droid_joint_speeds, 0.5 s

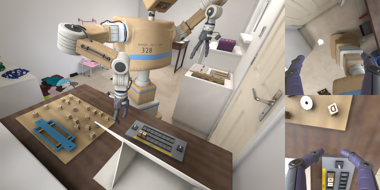R joints 97 54 -114 115 -71 -6 27, 334 -351 805, 1 0 -100, -52 85 0, 37, tips 0 -27 146, 0 27 147. L joints 149 27 -112 118 -71 47 -91, 308 201 1090, 0 0 -100, 0 -100 0, 126, tips 0 75 146, 0 -74 147. Torso joints 460. Base. Camera 802 -574 1292, -68 50 -54, 54 84 10

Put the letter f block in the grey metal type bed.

[-0.01, 0.98, -0.06, 0.66, -0.12, -0.30, -0.39, 0.70, 0.000, 0.000, 0.000, 0.000, 0.002, 0.000, -0.01, 0.00, 0.00, 0.00, 0.00, -0.01, 0.00, 0.00, 0.000, 0.000, 0.000, 0.000, 0.000, 0.000, 0.003, 0.000, 0.000, 0.000]
